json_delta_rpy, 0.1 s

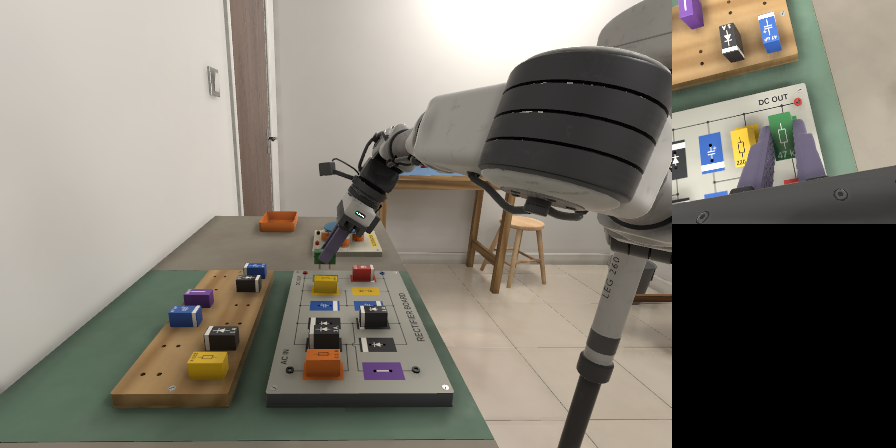R 686 -173 71, 53 -1 -85, -1 -100 0, 19. Base. Camera 690 415 307, -4 -96 -29, -100 3 1

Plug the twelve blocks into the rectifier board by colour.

{"arm": {"position": {"x": -0.4, "y": -0.3, "z": -2.0}, "grip": 0.00}}
